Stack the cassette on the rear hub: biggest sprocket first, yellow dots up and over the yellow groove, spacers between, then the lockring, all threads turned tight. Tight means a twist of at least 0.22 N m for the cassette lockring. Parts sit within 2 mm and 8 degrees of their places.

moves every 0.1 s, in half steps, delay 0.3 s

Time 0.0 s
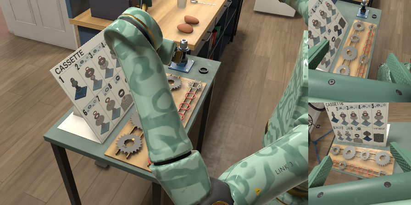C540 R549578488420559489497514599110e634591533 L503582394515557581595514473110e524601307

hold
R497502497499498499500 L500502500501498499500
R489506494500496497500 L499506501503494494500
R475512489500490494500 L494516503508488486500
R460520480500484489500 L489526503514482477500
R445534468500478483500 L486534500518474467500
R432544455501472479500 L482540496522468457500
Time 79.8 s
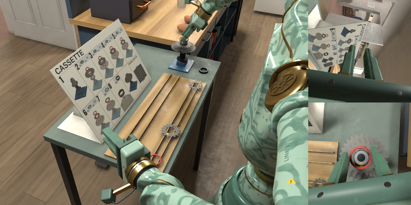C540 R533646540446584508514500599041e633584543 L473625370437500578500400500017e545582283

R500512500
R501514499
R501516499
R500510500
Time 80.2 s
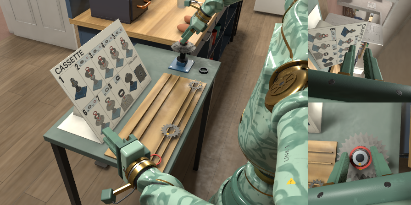C540 R533649540446584508514500599041e633584544 L473625370437500578500400500017e545582283

hold
hold
R500500500500500500512
hold
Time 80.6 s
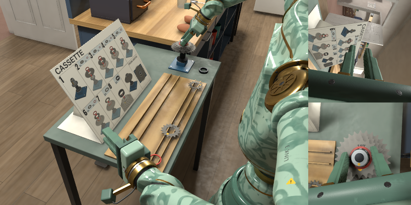C540 R533651540446584508514500599041e632585544 L473625370437500578500400500017e545582283

hold
R501498499
R507486499
R513462499
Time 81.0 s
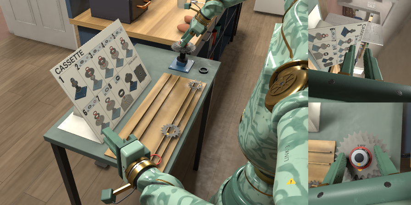C540 R533651540446584508514500599053e632585544 L473625370437500578500400500017e545582283

R511456475500496497525
R501470434499486490500
R490486402499480484500
R483498384499476484500
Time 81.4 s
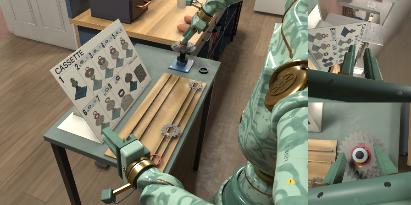C540 R535645537446584507513500599068e635584543 L473625370437500578500400500017e545582283

R481506377500474483500
R481514377500472483500e395472495
R481520377500474483500e384470483
R483522378501474482500e380480474
